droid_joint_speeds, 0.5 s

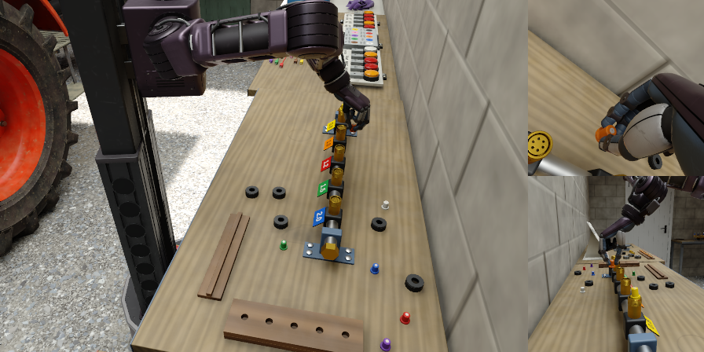R joints 110 32 -126 117 57 -73 117, 502 -116 985, 0 -1 -100, 92 -39 0, 5, tips 12 31 105, 20 49 106, 5 47 105, -8 35 50, -18 34 45. Torso joints 698. Base. Camera 189 -998 1495, 7 80 -60, 100 -9 0

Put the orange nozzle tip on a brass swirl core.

[0.05, -0.18, 0.05, 0.06, 0.02, 0.07, -0.05, 1.00, 0.000, 0.000, 0.000, 0.000, 0.000, 0.000, 0.000, 0.000, 0.000, 0.000, 0.000, 0.000, 0.000, 0.000, 0.000, 0.000, 0.000, 0.000, 0.000]
